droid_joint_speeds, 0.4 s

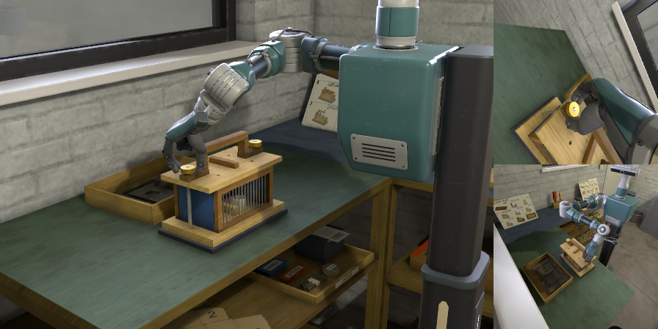R joints 92 15 -95 113 51 -93 81, 479 86 1036, 6 -21 -98, 97 24 0, 37, tips 15 20 124, 23 73 126, 6 73 126, -10 40 66, -21 39 60. Torso joints 747. Base. Camera -316 1100 1486, 50 -80 -33, -85 -53 -1

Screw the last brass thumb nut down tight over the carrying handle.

[-0.02, 0.44, -0.02, 0.12, 0.14, 1.07, -1.44, 0.61, 0.000, 0.000, 0.000, 0.000, 0.000, 0.000, 0.000, 0.000, 0.000, 0.000, 0.000, 0.000, 0.000, 0.000, 0.000, 0.014, 0.000, 0.000, 0.000]
